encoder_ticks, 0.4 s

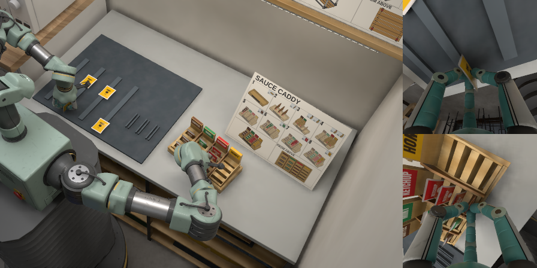R joints 86 74 -107 123 -148 73 49, 463 -388 70, 43 -6 -90, -89 14 -43, 3, tips 0 -11 146, 6 6 144, -6 6 144. L joints 89 44 -114 129 -137 98 -27, 360 229 40, -1 18 -98, 7 -98 -18, 0, tips 0 11 144, 5 -4 142, -5 -4 141. Torso joints 344. Base. Camera -289 -754 1575, 48 26 -84, 58 -81 9
3030,2887,831,3443,369,2879,2607,3,0,-11,146,6,6,144,-6,6,144,3055,2544,755,3520,486,3168,1737,0,0,11,144,5,-4,142,-5,-4,141,344,0,0,2048

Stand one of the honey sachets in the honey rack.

3018,2890,838,3470,309,2898,2676,12,0,-17,147,14,8,146,-15,8,147,3055,2544,755,3519,486,3168,1737,7,0,-7,133,-13,7,128,12,7,128,344,0,0,2048
